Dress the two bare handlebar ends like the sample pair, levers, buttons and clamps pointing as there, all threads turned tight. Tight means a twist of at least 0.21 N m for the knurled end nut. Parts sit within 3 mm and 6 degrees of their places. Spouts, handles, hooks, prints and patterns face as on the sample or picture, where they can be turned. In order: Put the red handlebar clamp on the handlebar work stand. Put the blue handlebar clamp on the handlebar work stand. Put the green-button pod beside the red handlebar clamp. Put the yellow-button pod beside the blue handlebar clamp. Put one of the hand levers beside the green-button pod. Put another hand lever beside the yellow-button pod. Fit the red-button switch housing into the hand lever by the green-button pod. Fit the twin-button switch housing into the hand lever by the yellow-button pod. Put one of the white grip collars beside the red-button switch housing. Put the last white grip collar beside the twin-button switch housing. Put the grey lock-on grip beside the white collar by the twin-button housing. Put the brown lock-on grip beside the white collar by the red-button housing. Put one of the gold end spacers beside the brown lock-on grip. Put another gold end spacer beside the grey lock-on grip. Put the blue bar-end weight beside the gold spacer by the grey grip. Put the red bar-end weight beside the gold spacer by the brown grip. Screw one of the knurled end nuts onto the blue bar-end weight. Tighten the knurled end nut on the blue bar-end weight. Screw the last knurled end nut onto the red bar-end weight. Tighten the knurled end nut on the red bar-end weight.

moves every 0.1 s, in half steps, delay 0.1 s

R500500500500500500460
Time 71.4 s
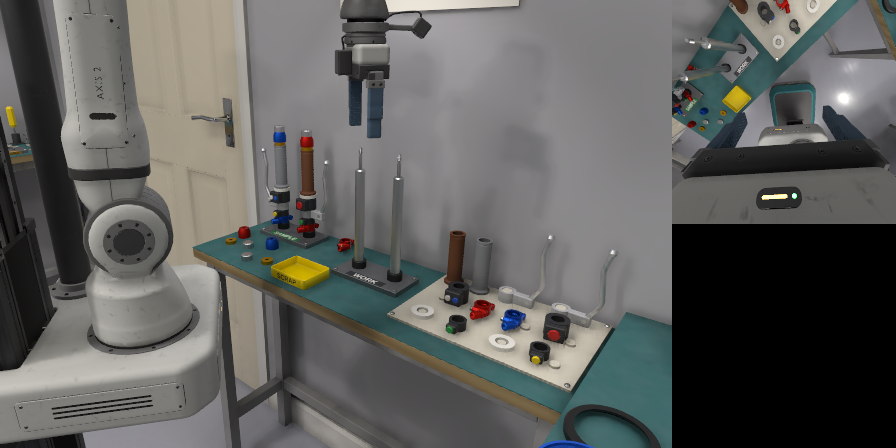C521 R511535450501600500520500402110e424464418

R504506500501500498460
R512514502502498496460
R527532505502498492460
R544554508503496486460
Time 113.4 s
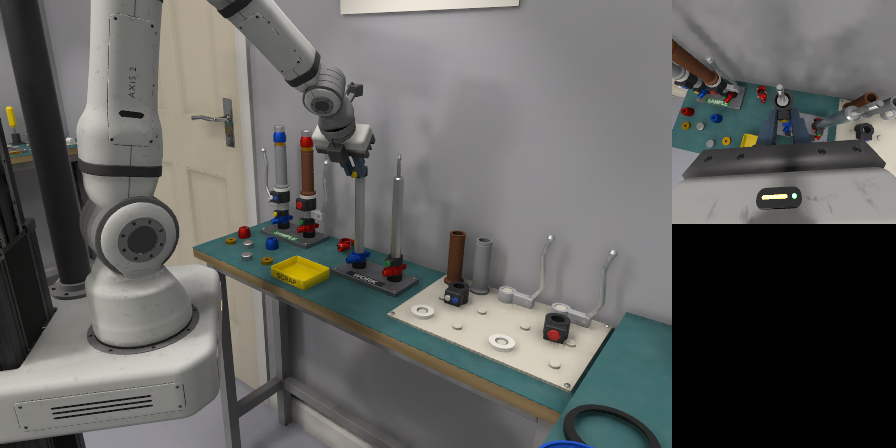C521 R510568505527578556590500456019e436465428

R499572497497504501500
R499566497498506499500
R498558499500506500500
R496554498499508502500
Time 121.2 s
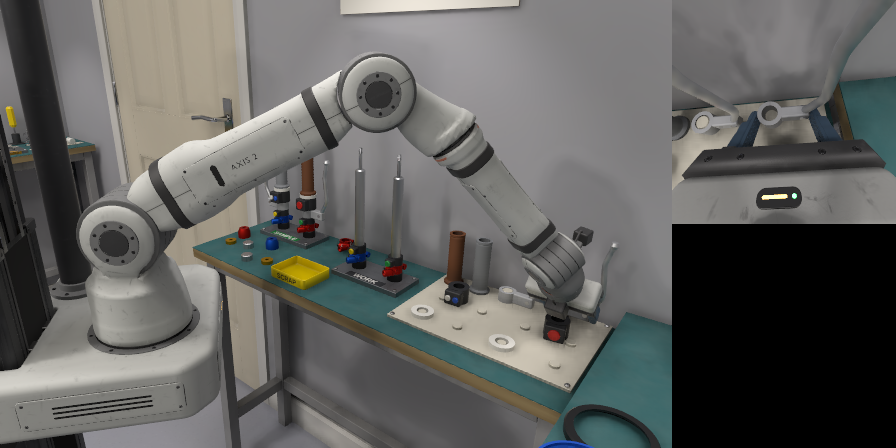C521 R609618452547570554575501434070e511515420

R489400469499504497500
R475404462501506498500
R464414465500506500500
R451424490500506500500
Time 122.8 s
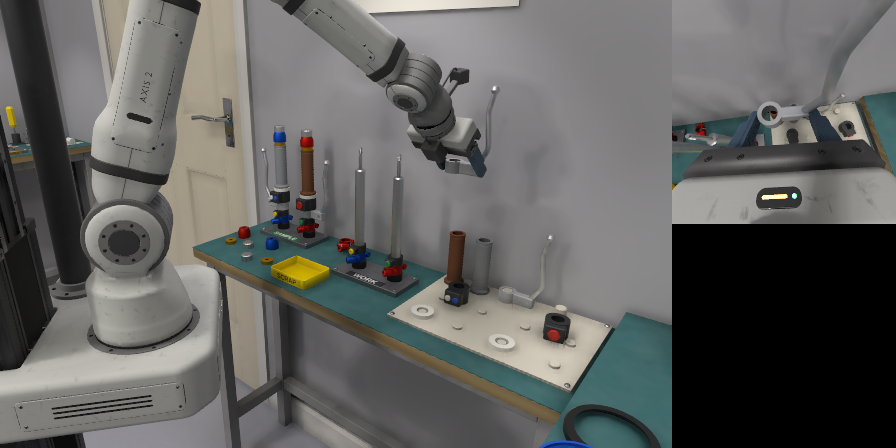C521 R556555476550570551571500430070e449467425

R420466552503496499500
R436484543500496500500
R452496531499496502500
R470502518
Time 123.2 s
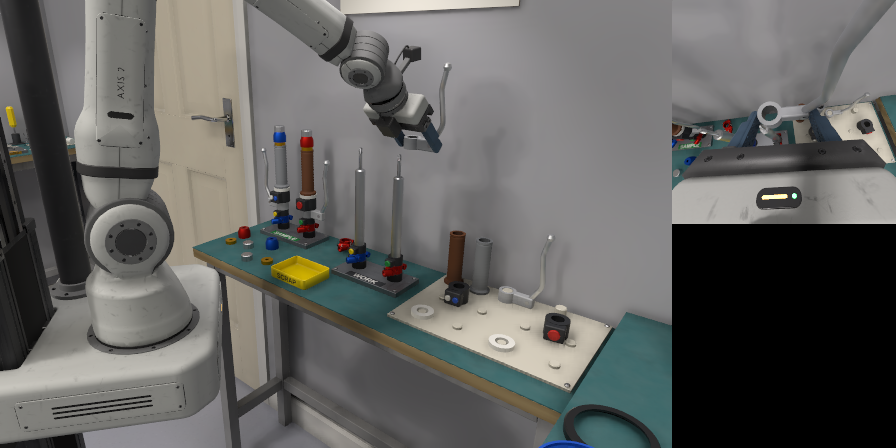C521 R538548487550569552572500431070e434464423

R485502510500498500500
R495500504
R497500501
hold
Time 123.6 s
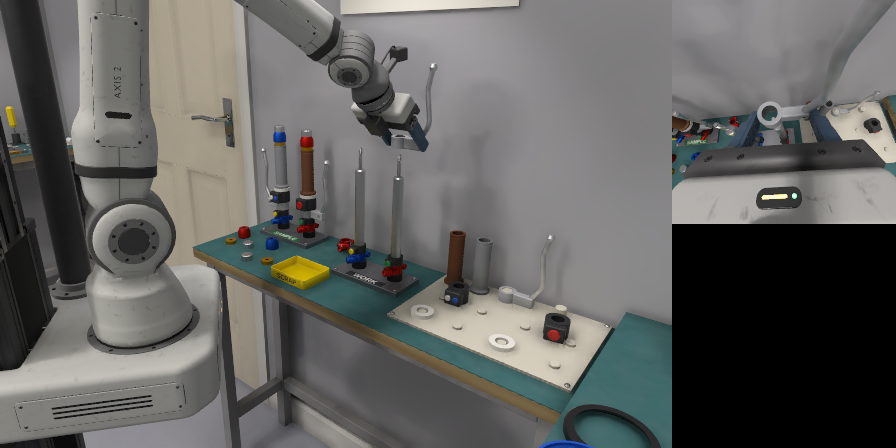C521 R534548490549569553573500432070e432464422

hold
hold
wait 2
R502510501
R502524501498500499500
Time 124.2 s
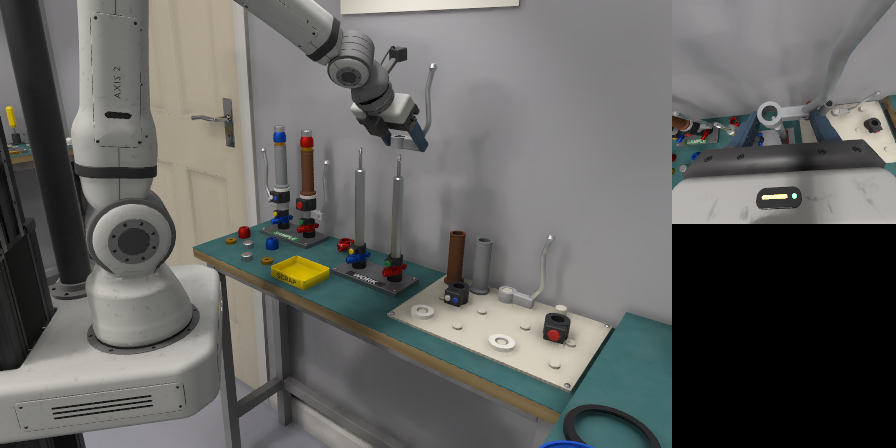C521 R534548490549569553573500432070e432464422

R504544502
R504558502500502500500
R502556501
R498544499
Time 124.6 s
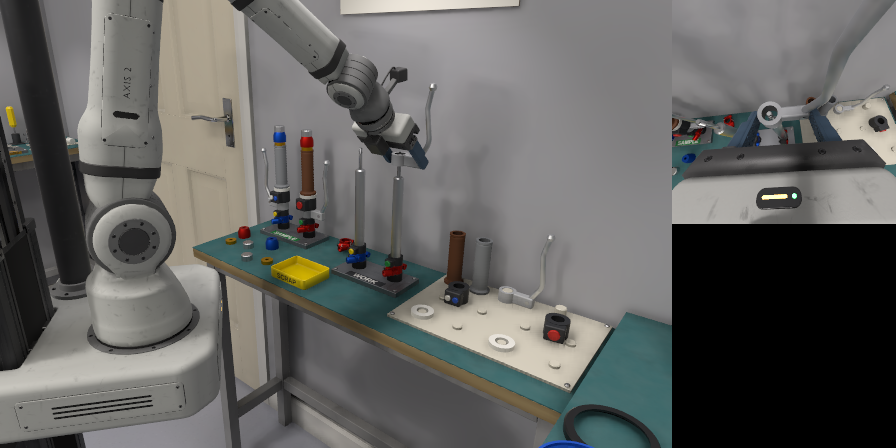C521 R535559490549570552573500431070e436465425

R498532499
R500532500
R500540500
R500554500
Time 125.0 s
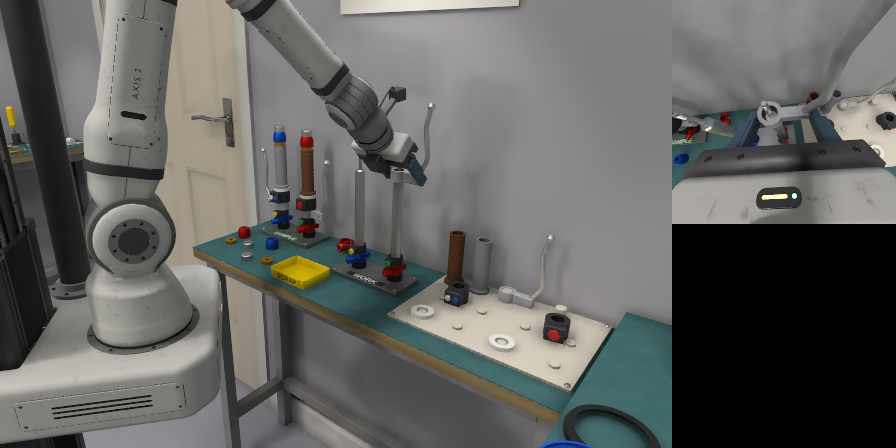C521 R534566490549569553573500432070e441466427

R500562500
R500568500
R500578500
R500590500
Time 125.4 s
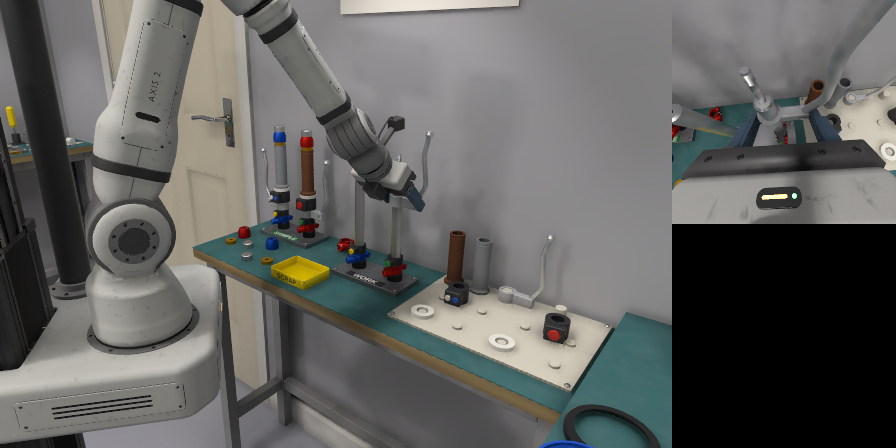C521 R534581490549569552573500431070e450468432

R500594500
R500592500
R500574500
R498554499
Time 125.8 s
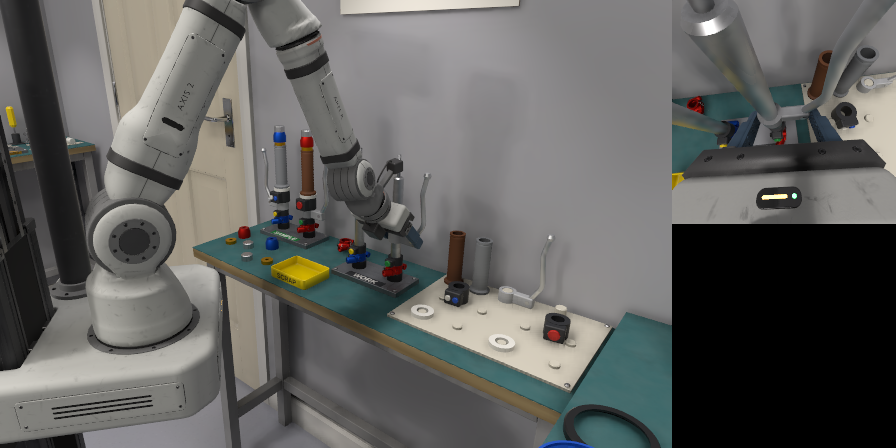C521 R535601490549569553573500431070e466476440

R498532499498500499500
R500516500
R500504500
hold
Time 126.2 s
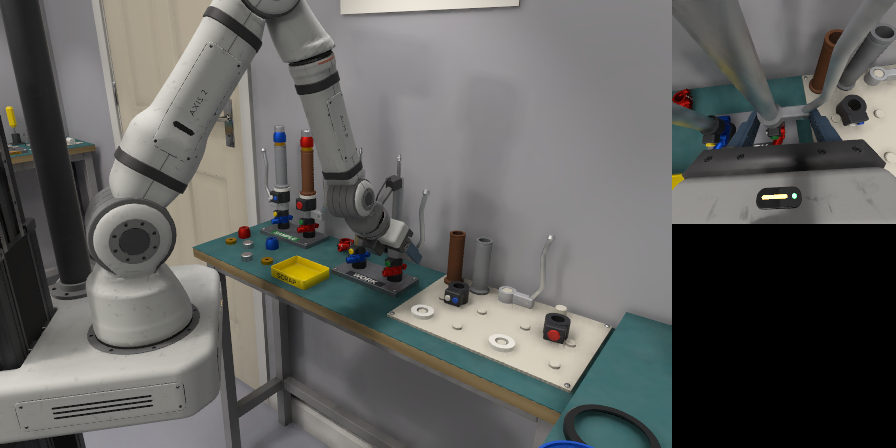C521 R535607490549570552573500431070e473480444

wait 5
R500498500500500500511
hold
hold
hold
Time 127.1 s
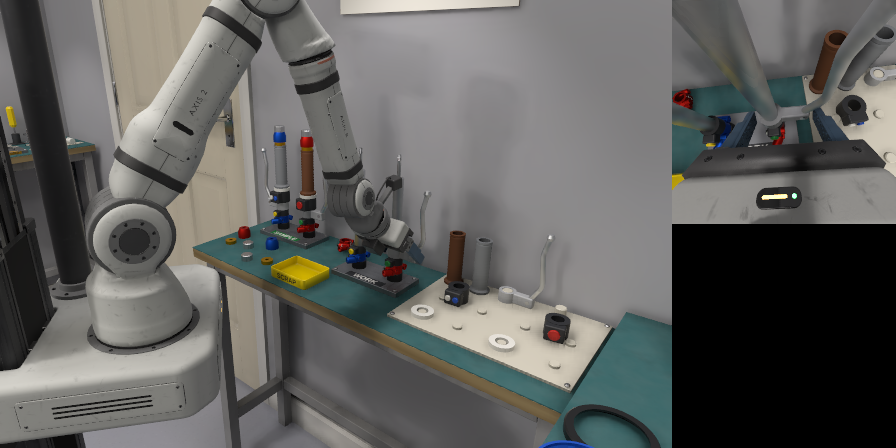C521 R535607490549570552573500432081e473480444

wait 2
R494492494
R487482486
R477468472502502501500
R474458459505504503503
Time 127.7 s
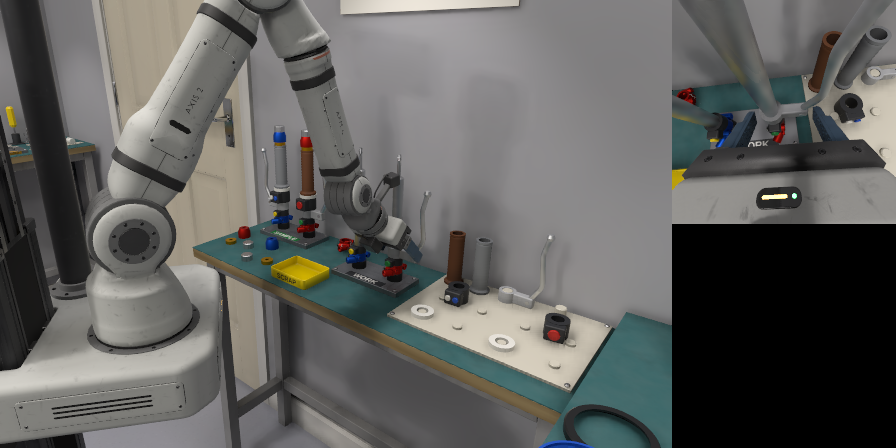C521 R533604488549570552573500431081e471479442

R490458442511514508500
R513468430516522513500
R547490425513522514500
R575510429507518508500
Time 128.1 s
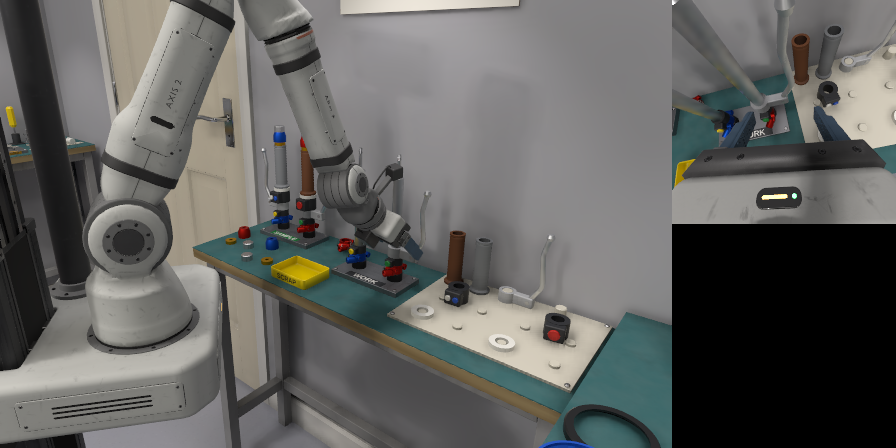C521 R532597475551568553564511424084e464473433

R597526446501510503500
R609534461496502495500
R617538477496496491500
R616540488495492488500
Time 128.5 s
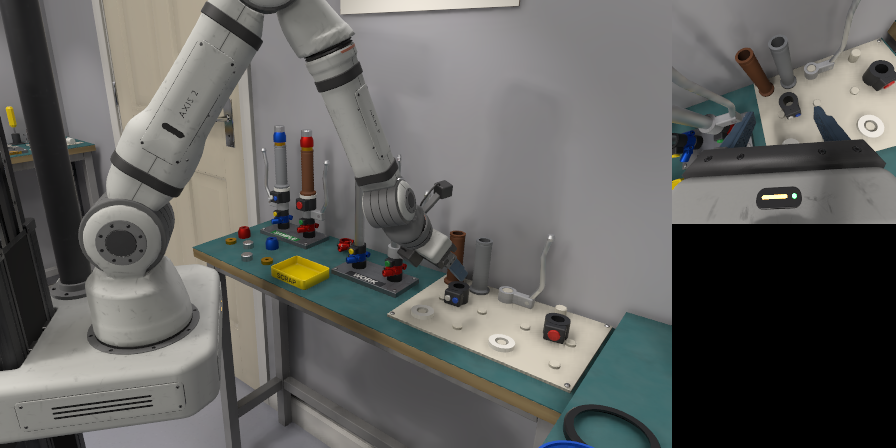C521 R554603464553569550560511421084e476479428

R610538494496486486500
R599532497497480485500
R579526497499480486500
R557518499500484487500
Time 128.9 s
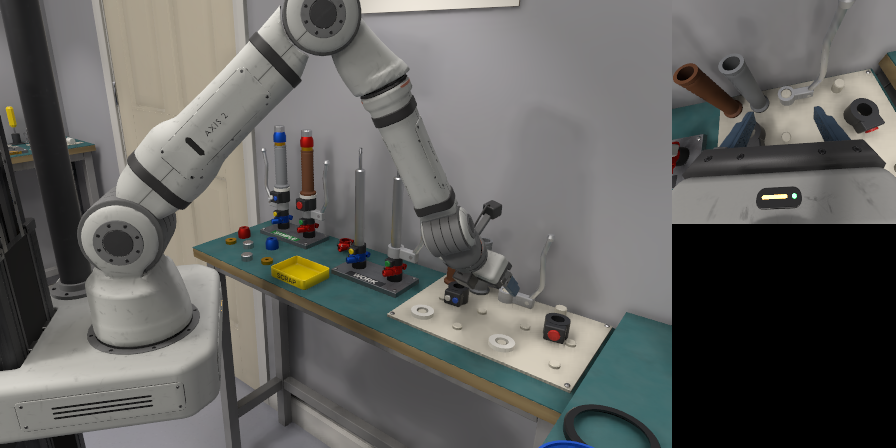C521 R577610463553565555570504428084e494493426

R534510500500490491500
R518504501500494496500
R507500499
hold
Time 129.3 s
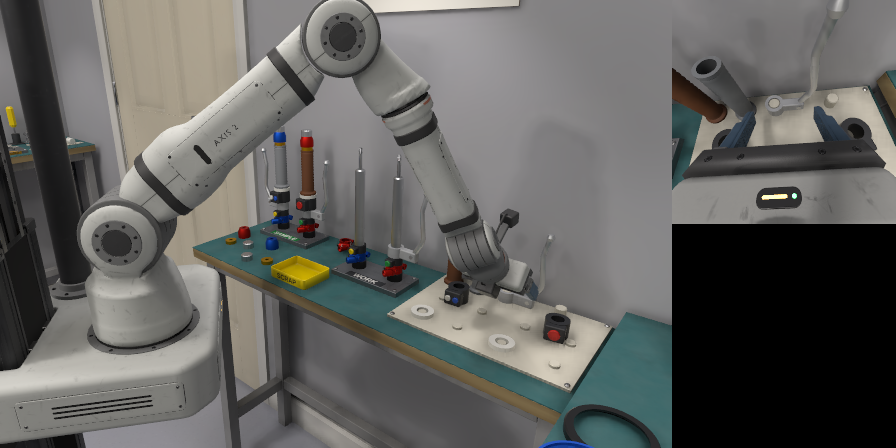C521 R583613462552562559575500434084e500499424

hold
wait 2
R503504504
R507512508
R514522517
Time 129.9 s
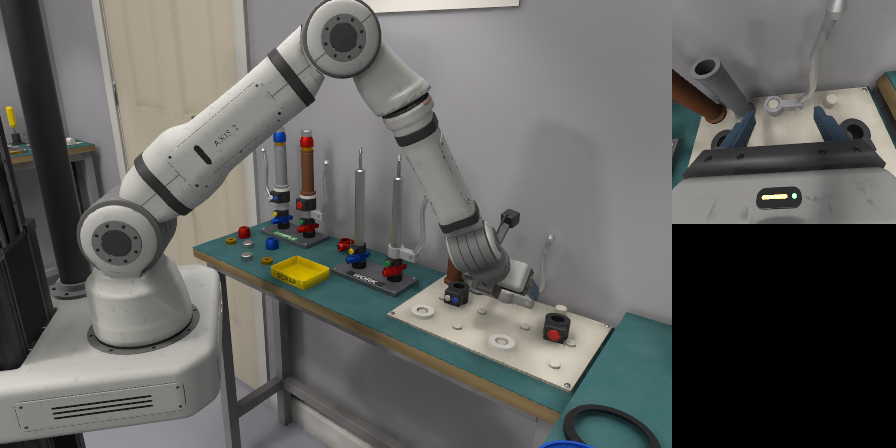C521 R584613463552562559575500433084e501500424

R520530522
R522534523
R518532521
R512522516
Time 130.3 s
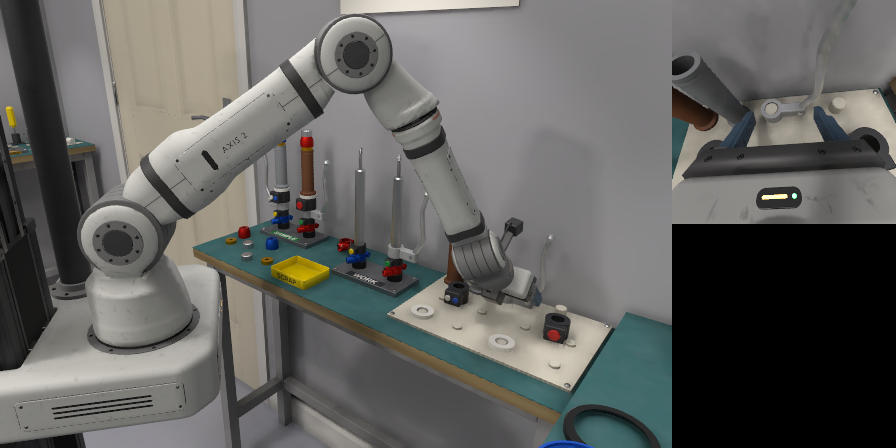C521 R587619467552562559575500434084e505506427

R509514509
R504506505
hold
hold
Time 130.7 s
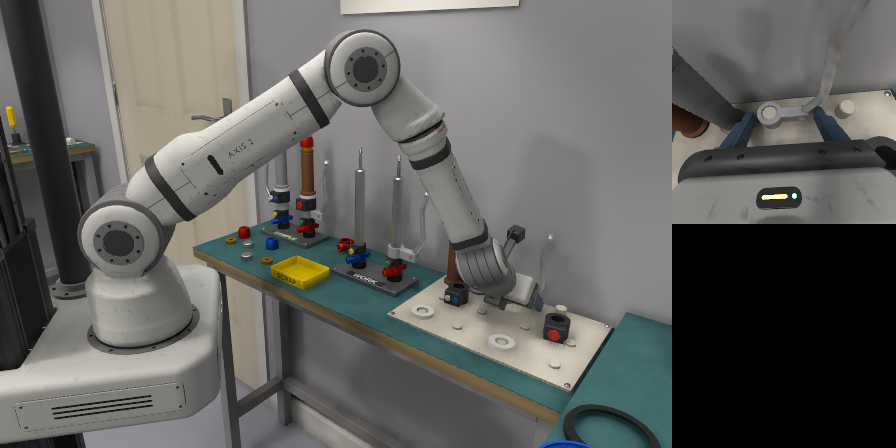C521 R590623469552562559575500434084e507509429

hold
R500498500500500500477
hold
hold
hold
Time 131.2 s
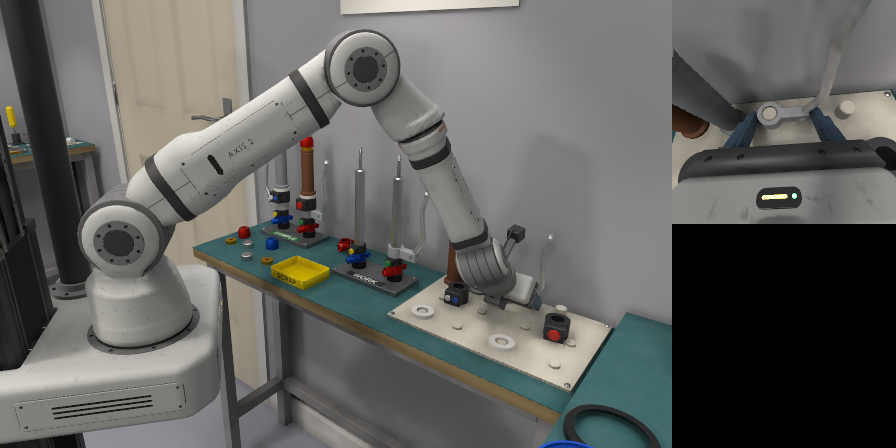C521 R590622469552562559575500434073e507509429

hold
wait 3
R500488500
R501472498
R502446496500502500500
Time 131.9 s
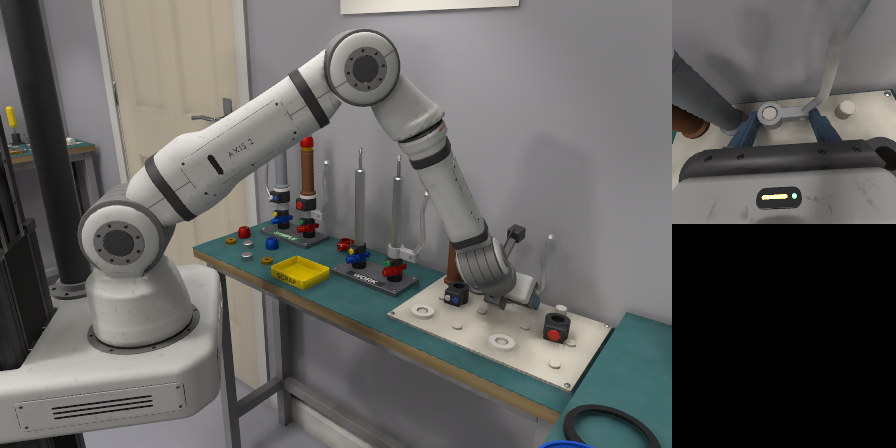C521 R590622469552562559575500433070e507509429

R503424490499510497500
R507412474497530496500
R506414464496546498500
R495424472497546501500
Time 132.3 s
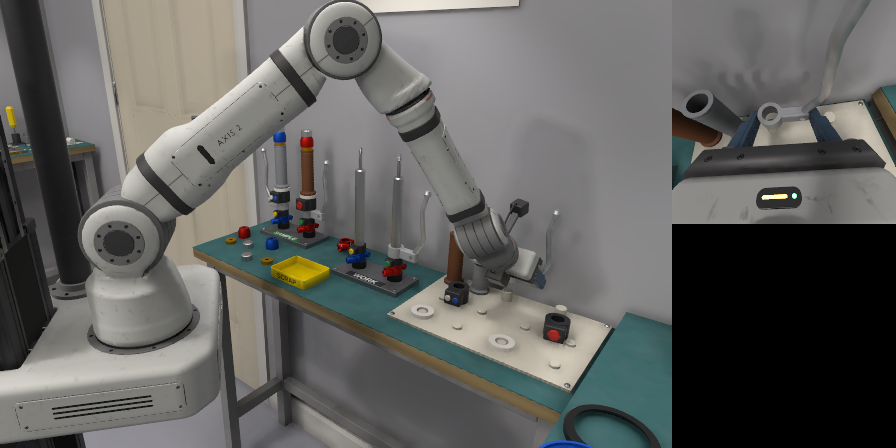C521 R590607467559562553567499426070e499498428

R481436485499540502500
R472444505502534501500
R466448520504526497500
R464448528504520497500
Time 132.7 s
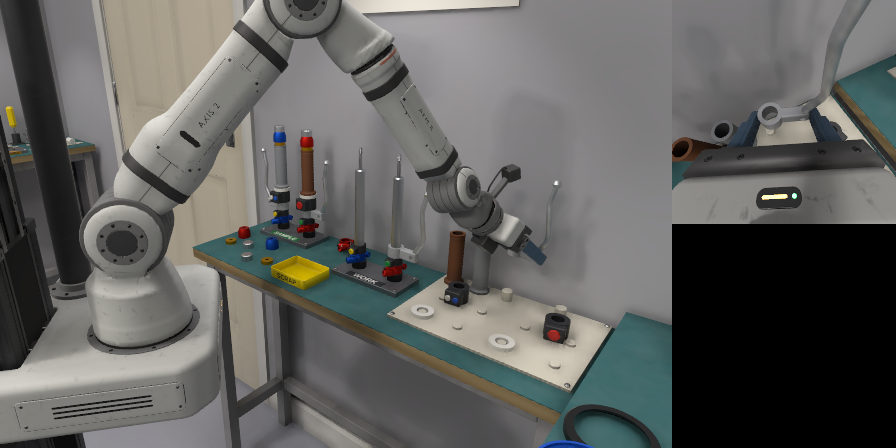C521 R587593463571562532542499409070e486486432

R463448530504518497500
R462450532504516497500
R463452530502514496500
R463452526501514498500
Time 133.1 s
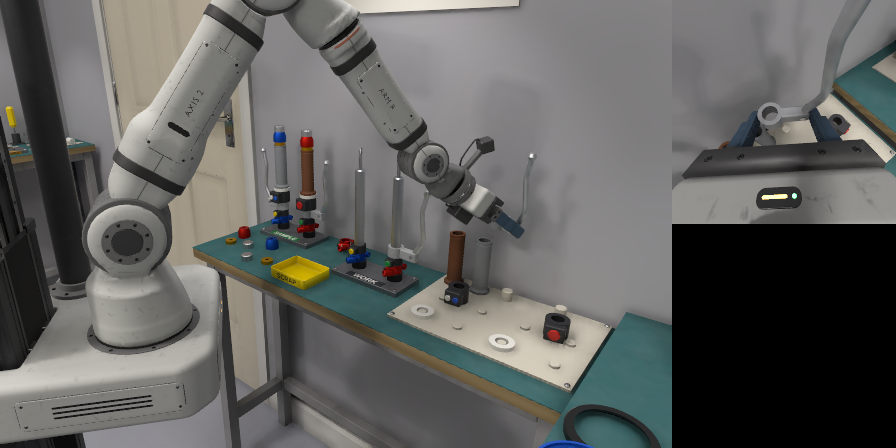C521 R579582470577560524529501404070e474479436

R463452523503514499500
R460454524502512501500
R459454526502510501500
R456450531504510502500
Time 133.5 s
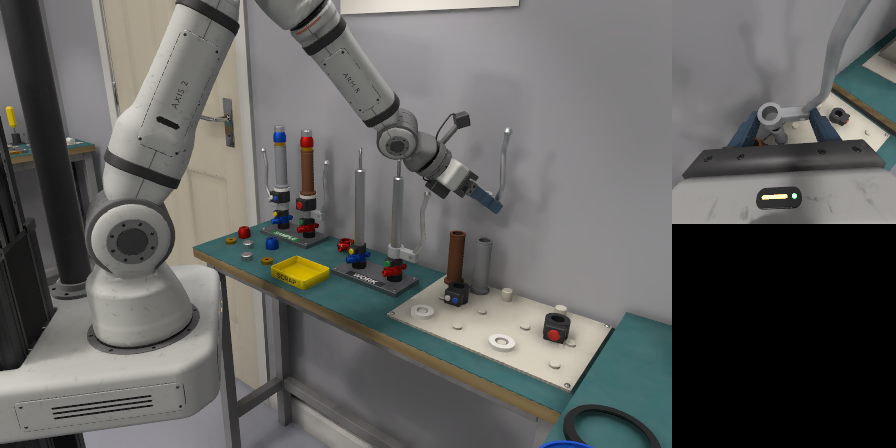C521 R571572475579559517519502402070e463474437

R451446532504512502500
R441440538503514499500
R429436543501516498500
R413436548498518499500
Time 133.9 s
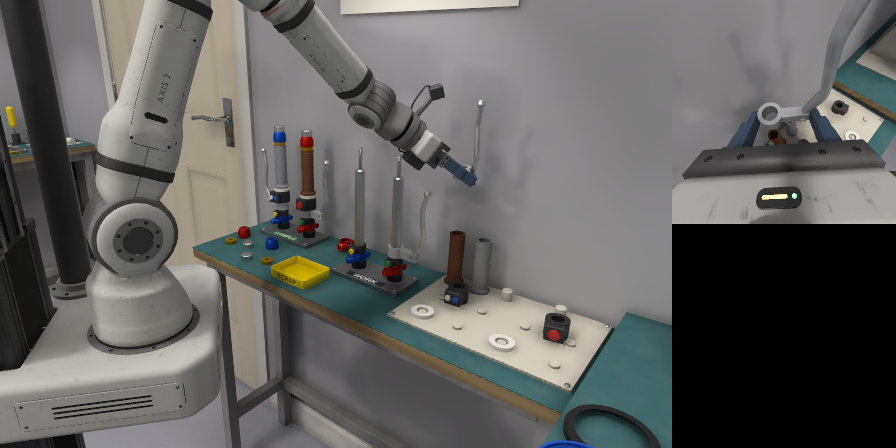C521 R560560483580559511511504401070e451469436

R401442549495522502500
R391456550496526503500
R387472550497528505500
R388488548497528505500
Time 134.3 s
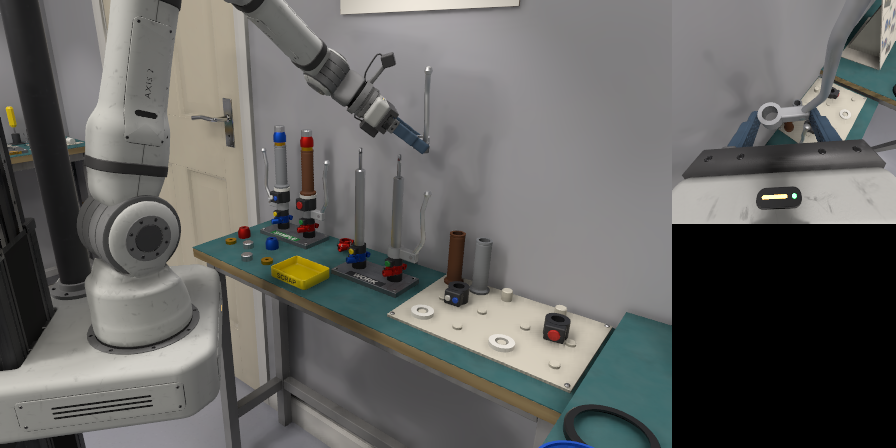C521 R539548493580559497495502400070e439466435

R394500545498526504500
R413508535499522502500
R437508525499516502500
R464506517500510500500
